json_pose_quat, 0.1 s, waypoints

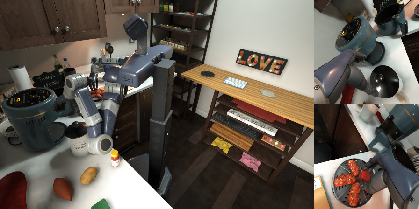R 553 -130 102, -1 0 -100, -24 97 1, 34, tips 15 22 124, 24 71 125, 6 72 125, -10 40 66, -22 39 60. L 271 372 282, 0 0 -100, -100 0 0, 96, tips 15 12 123, 21 -106 124, 4 -106 125, -13 -107 122, -28 -104 102. Base. Camera -386 853 818, 28 -78 -56, -93 -37 5
{"right": {"position": [0.553, -0.130, 0.102], "rotation": [0.003, 0.120, -0.993, -0.003], "gripper": 0.034, "thumb": [0.015, 0.022, 0.124], "index": [0.024, 0.071, 0.125], "middle": [0.006, 0.072, 0.125], "ring": [-0.010, 0.040, 0.066], "little": [-0.022, 0.039, 0.060]}, "left": {"position": [0.271, 0.372, 0.282], "rotation": [0.001, 0.707, -0.707, -0.001], "gripper": 0.096, "thumb": [0.015, 0.012, 0.123], "index": [0.021, -0.106, 0.124], "middle": [0.004, -0.106, 0.125], "ring": [-0.013, -0.107, 0.122], "little": [-0.028, -0.104, 0.102]}, "base": [0.000, 0.000, 0.000]}

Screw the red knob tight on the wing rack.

{"right": {"rotation": [0.003, 0.253, -0.968, 0.000], "thumb": [0.014, 0.021, 0.124]}, "left": {"position": [0.270, 0.372, 0.282], "rotation": [0.001, 0.707, -0.707, 0.000]}}
